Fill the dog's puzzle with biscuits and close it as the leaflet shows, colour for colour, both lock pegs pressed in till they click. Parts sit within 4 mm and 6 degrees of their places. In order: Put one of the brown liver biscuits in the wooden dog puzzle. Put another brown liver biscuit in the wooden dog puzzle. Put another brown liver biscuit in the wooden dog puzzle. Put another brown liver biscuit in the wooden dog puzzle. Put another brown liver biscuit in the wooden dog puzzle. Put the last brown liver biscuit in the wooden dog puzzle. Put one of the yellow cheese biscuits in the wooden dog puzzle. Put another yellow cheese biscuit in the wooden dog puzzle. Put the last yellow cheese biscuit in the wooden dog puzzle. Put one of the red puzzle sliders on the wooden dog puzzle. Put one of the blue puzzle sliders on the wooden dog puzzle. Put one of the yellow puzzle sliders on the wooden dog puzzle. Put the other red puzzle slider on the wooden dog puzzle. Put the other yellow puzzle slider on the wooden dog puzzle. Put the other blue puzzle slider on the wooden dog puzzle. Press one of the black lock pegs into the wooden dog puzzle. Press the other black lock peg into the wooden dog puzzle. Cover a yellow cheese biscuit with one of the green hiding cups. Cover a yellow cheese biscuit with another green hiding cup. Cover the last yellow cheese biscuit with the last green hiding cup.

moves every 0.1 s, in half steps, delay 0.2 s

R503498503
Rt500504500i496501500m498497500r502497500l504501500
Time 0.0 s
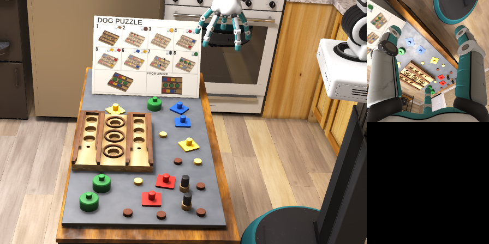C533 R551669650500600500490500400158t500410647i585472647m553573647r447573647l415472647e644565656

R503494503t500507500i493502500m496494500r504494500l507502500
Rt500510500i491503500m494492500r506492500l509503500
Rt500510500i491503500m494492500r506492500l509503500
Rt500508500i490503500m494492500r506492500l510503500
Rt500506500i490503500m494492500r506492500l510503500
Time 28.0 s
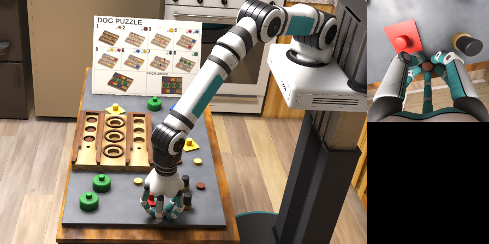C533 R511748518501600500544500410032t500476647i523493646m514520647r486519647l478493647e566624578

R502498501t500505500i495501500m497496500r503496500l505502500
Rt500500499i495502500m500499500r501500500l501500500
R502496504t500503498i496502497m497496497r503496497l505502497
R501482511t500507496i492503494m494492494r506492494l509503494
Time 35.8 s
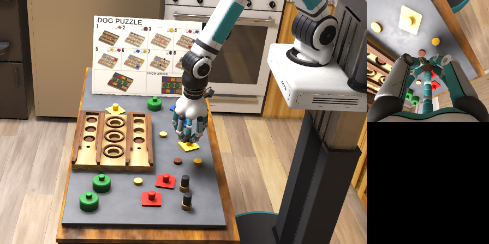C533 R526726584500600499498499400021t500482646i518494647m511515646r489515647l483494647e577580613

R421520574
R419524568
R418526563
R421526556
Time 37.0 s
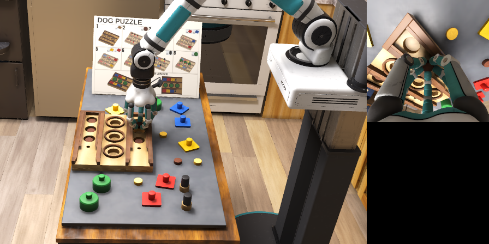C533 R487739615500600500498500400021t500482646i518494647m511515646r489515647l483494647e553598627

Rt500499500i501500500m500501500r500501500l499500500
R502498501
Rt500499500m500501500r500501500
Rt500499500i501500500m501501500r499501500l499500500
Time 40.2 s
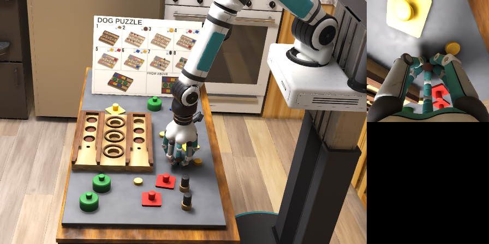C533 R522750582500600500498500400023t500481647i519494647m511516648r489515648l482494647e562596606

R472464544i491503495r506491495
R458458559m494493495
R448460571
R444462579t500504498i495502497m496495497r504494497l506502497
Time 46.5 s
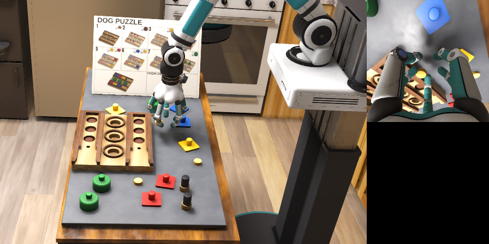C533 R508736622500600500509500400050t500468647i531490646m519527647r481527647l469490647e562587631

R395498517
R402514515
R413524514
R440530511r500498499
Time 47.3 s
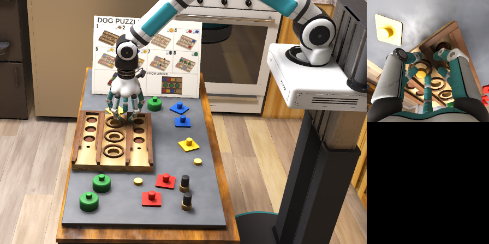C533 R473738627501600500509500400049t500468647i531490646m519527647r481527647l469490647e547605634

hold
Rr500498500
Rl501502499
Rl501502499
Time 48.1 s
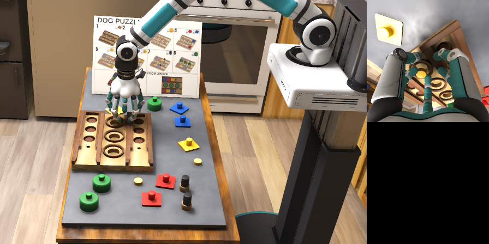C533 R473739627500600500509500400049t500468647i531490646m519527647r481527647l469490647e547606634

R503502503500502500500t500492500i507498500m504506500r494505500l492499499
Rt500494500r494505500l492499499
R502500501m502503500r496505500l494498500
Rr500502500l498498501
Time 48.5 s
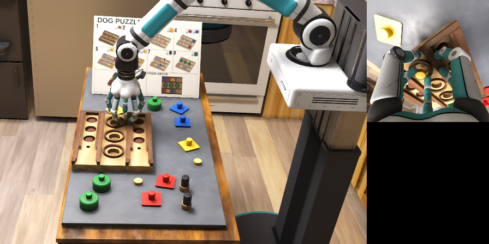C533 R473739627500600500508500400059t500462647i535488646m522530647r477529646l464490646e547606634

Rl501499501
hold
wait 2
R518492492t500504500i497501500m498497500r502498500l503501500
R534486479t500507500i494502500m496494500r504496500l506502500
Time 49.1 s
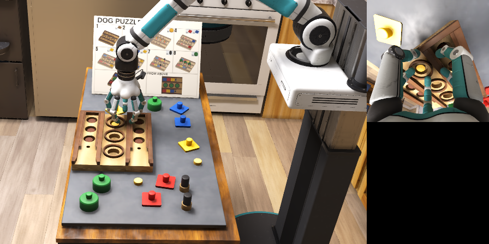C533 R473739627500600500508500400064t500460647i538488646m523532647r476532646l462488647e547606633

R556482464t500510500i491503500m494492500r505493500l509503500
R575484451t500506500i490503500m496494500r506491500l510503500
R587488443t500506500i495502500m497495500r502496500l505501500
R593494440t500504500i495502500m497496500r503496500l505501500
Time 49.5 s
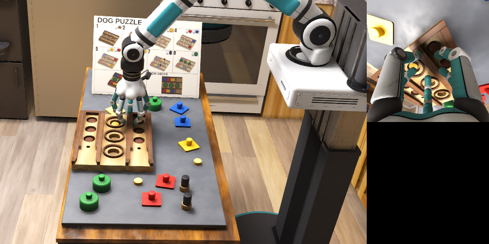C533 R480737622500600500508500400052t500467647i533489647m520527647r479529646l467490647e550601631

R594500439t500502499i498501499m498497499l503501499
R594502439t500505498i492502497m495494497r505494498l508503497
R593506440t500501500i499500500m499499500r501499500l501501500
R593508440t500501499i498500499m498498499r501498499l502501499
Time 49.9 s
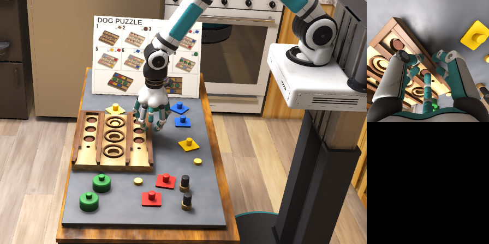C533 R500736609500600500508500400039t500473647i526492646m516522647r483523646l474491647e559591624

R593514440t500499501i502499501m502502501r499501501l498499501
R591518442t500499501i502500501l498499501
R586524445
R575526451i501500501
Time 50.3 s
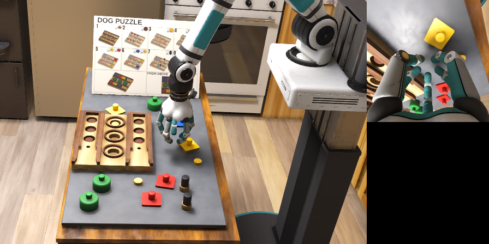C533 R520738596500600500508500400034t500475646i523492645m514520646r485520646l477493645e566587616

R557524465
R537520479
R518510492
hold
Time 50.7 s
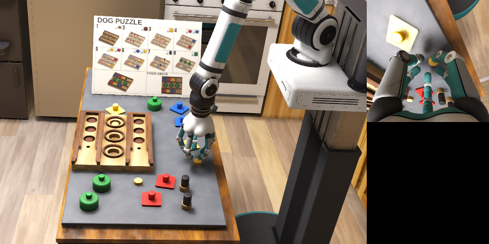C533 R536744585500600500508500400037t500474647i525492647m516521646r484521646l475492646e570588607

R502498501
hold
R502500501t500502500i498500500m499499500r501499500l501500500
R502510501t500506500i495501500m497497500r503496500l504501500
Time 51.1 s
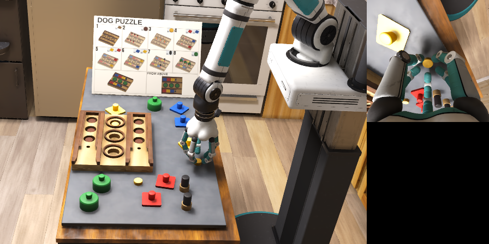C533 R538746584500600500508500400037t500474647i525492647m516521646r484521646l475492646e570589605

R502522501
R502518501500498500500t500506500i495502500m497496500r503496500l504502500
R502508501t500506500i495502500m498496500r503496500l505502500
R503502503t500506500i495502500m498496500r503496500
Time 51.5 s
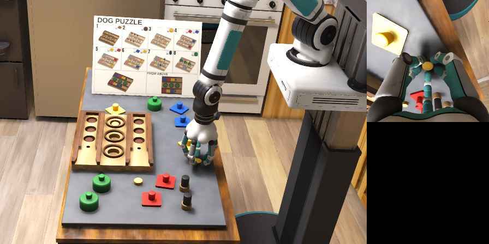C533 R538749583500600500508500400028t500479647i521493647m513519646r487518647l478493647e569591604

Rt500501500i495502500m497496500r501500500l505501500
Rt500500499i499500499m500501500r500500499l503501500
R500500503t500506497i495502497m497496497r504494497l505501497
R486492507t500510496i490503495m495492495r507490495l509503495
R468480512t500509496i490503495m494491495r507490495l509503495
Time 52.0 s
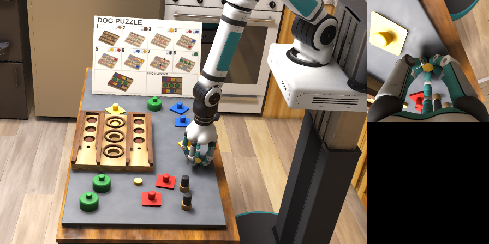C533 R538749583500600500509500400024t500482648i518494648m512516647r488517647l482494648e568591604

R443466519
R424460523
R411456528
R404456530
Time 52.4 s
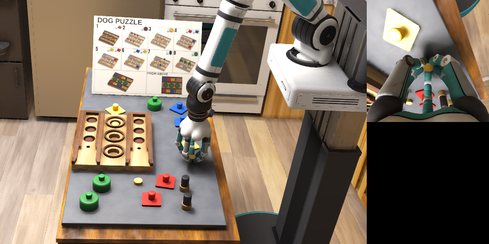C533 R531746585500600500509500400021t500484647i517495647m511516646r488516647l483495646e567590607

R401458530
R401462530
R400468529
R399476531
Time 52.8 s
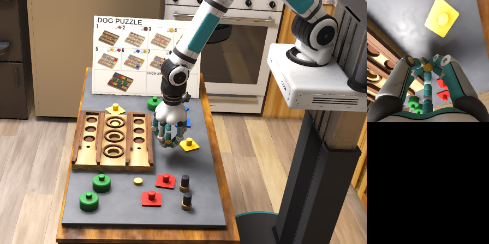C533 R510737591500600500509500400021t500484647i517495647m511516646r488516647l483495646e563590614

R397486532
R397496532
R405514529
R421530523
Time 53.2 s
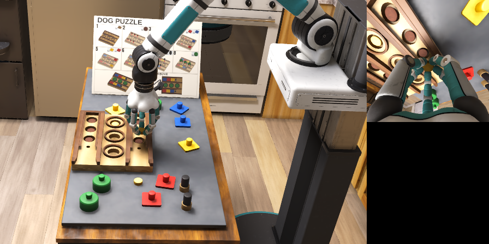C533 R487732597501600500509500400021t500484647i517495647m511516646r488516647l483495646e556597619

R447536518
R471530512
R489516506
hold
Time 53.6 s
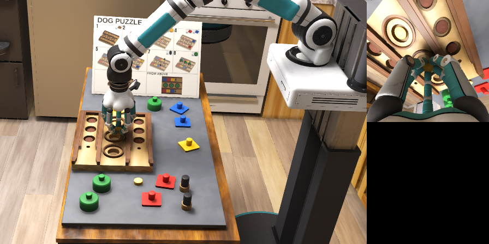C533 R469737602501600500509500400021t500484647i517495647m511516646r488516647l483495646e547610621

hold
hold
hold
R499502502t500504499i495501498m497496498r503495498l504502498
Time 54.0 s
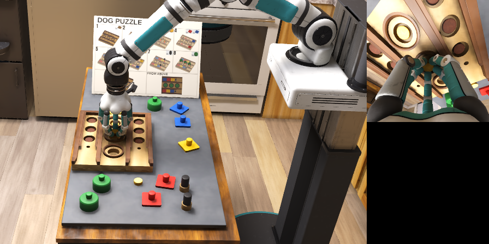C533 R468740603500600500509500400021t500484647i517495647m511516646r488516647l483495646e545613621

R497504503500502500500t500501500i499500500m500499500r500499500l501500500
Rt500499500i501500500m500501500r500501500l499500500
Rm500501500r500501500
Rt500499499i501500499m501501499r500501499l499500499
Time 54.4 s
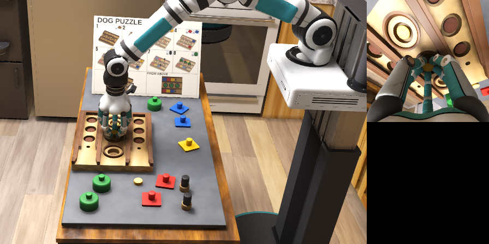C533 R467741603500600500508500400023t500483648i518495647m512517647r488517648l482495647e545614621

Rt500499499r499501499
R502498501t500495500i505498500m503504500r497504500l496498500
R503496500t500492500i507497500m504506500r496505500l493497500
R508486491500502500500i506498500m503504500r497504500l494498500
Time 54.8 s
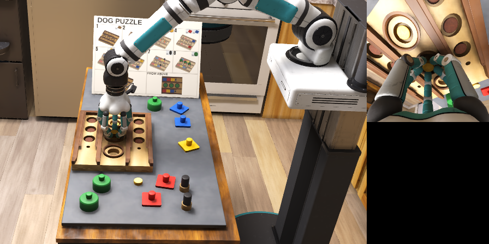C533 R467740603500600500508500400026t500481647i519494647m513518646r487518647l481494646e545614621

R514476475500506500500i503499500r499501500l497499500
R524470452499512502500m500499500
R535472433500516500500
R543476418500520500500
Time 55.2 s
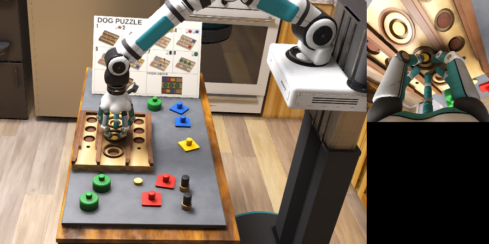C533 R469737599500600500505500400038t500474647i525492647m516522646r484522647l475492646e546612620

R547482411500522500500
R546488405500522500500
R548496406498522499500
R547508408498524499500
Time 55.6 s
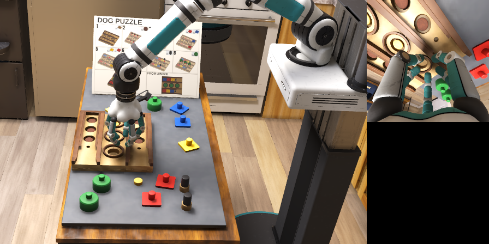C533 R478733580500600500489500401037t500473647i525492647m516521646r484522647l475492646e552607612

R544518411500522500500
R539534422499518502500
R530546441497514500500
R519546466498510499500
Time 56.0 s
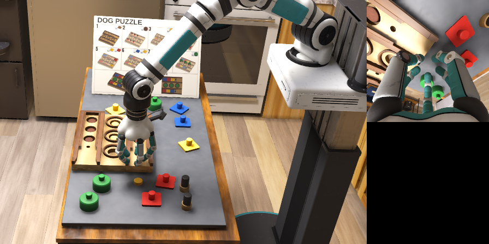C533 R488736560500600501473501404037t500473647i525492647m516521646r484522647l475492646e556608601

R511536488
R504518498
hold
hold
